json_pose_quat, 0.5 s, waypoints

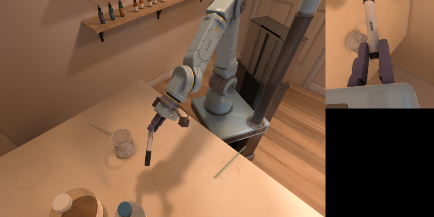R 501 277 214, 74 29 -61, 54 30 79, 16. Base. Camera 556 674 718, -16 -67 -72, -95 30 -6
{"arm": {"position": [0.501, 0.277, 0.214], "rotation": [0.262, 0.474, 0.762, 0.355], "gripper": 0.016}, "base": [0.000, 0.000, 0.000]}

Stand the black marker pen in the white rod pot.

{"arm": {"position": [0.524, 0.245, 0.237], "rotation": [0.362, 0.229, 0.875, 0.227], "gripper": 0.010}, "base": [0.000, 0.000, 0.001]}
